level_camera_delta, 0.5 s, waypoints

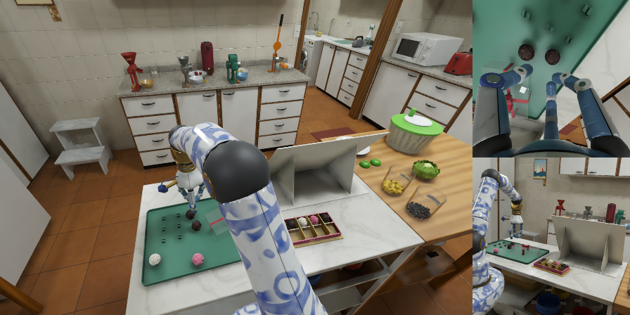R -147 569 499, 0 100 0, -20 1 98, 25, tips 0 -42 147, 8 5 147, -8 5 147. Base. Camera 651, 0 61 79, 100 0 0

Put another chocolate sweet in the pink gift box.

R480525506501500501501t500499500i500500500m500500500 B500500500
